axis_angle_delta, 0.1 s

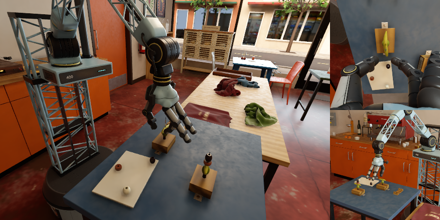R 782 -52 116, 0 3 -100, 100 9 0, 32, tips 0 -29 176, 30 121 160, 0 27 178, -30 125 157. Camera 1098 -504 472, -49 74 -46, 82 57 6

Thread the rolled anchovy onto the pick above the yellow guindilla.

position: -0.6 -2.4 -0.2; rotation: 0.30 -0.04 -0.95 11.5; gripper: 3.2; thumb: 0.0 0.0 0.0; index: 0.0 0.3 -0.3; middle: 0.0 0.1 -0.1; ring: 0.0 0.0 0.0
